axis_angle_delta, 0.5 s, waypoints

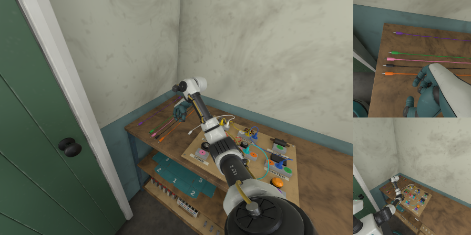R 503 -447 112, -32 35 -88, 91 -15 -39, 12, tips 17 28 106, 17 66 107, 7 44 75, -10 40 66, -22 39 60. Base. Head -41 34. Camera 94 -52 561, 59 -55 -59, -65 -76 5

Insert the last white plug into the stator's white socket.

position: -0.1 -0.5 -0.2; rotation: 0.92 -0.40 -0.02 0.4; thumb: 0.0 0.0 0.0; index: 0.0 0.0 0.0; middle: 0.0 0.0 0.0; ring: 0.0 0.0 0.0; little: 0.0 0.0 -0.1
base: -0.1 -0.1 0.0
